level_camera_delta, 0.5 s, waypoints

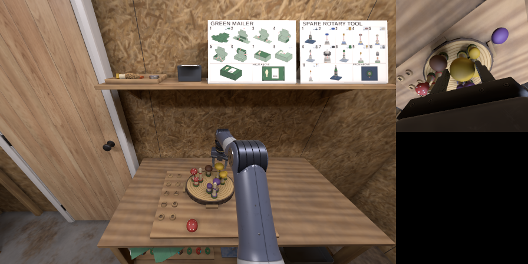R 135 593 621, 0 100 -1, 97 0 -25, 64. Base. Camera 760, 0 49 87, 100 0 0

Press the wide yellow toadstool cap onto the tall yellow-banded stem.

R500472499 B500500500
